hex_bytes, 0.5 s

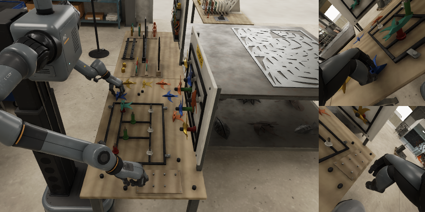R -68 781 524, 2 100 0, 98 -2 18, 26, tips 16 25 124, 25 68 125, 6 68 124, -13 40 66. L -241 894 1254, 3 100 1, -100 3 3, 16, tips 17 -31 123, 25 -63 124, 6 -63 124, -13 -41 60. Base. Camera 913, 2 62 79, 100 -4 0

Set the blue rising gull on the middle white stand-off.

800800800800800800B8F8008008008008008008008008008008008009986B3581800800800FD08008008008008008008008008007FF7EE7D8800800800
